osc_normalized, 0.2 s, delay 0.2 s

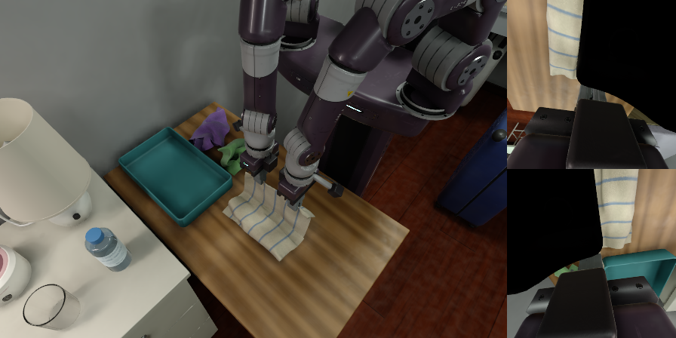R 351 -48 110, -1 0 -100, 100 0 -1, 2. L 350 73 109, -1 0 -100, -100 0 1, 6. Base. Camera 706 275 790, -43 -42 -80, -68 73 -2

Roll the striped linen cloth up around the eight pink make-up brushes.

[0.130, -0.002, 0.006, -0.002, -0.011, 0.001, 0.88, 0.131, -0.001, 0.004, 0.000, 0.000, 0.000, 0.88, 0.000, 0.000, 0.000]
